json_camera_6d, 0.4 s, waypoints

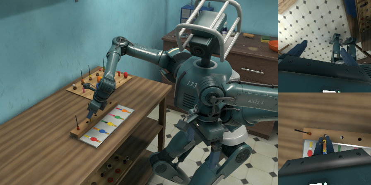R -244 112 1230, -47 69 55, 21 -52 83, 11. L 183 173 739, 1 85 53, -33 -50 80, 110. Base. Camera 822, -2 -85 -53
{"right": {"position": [-0.244, 0.112, 1.230], "rotation": [-0.856, -0.508, -0.094, 0.214, -0.515, 0.830], "gripper": 0.011}, "left": {"position": [0.183, 0.173, 0.739], "rotation": [-0.944, 0.186, -0.272, -0.329, -0.496, 0.804], "gripper": 0.110}, "base": [0.000, 0.000, 0.000]}

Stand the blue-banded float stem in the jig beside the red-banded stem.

{"right": {"position": [-0.260, 0.111, 1.234], "rotation": [-0.856, -0.508, -0.094, 0.214, -0.515, 0.830], "gripper": 0.000}, "left": {"position": [0.183, 0.173, 0.739], "rotation": [-0.944, 0.186, -0.272, -0.329, -0.496, 0.804], "gripper": 0.110}, "base": [0.000, 0.000, 0.000]}
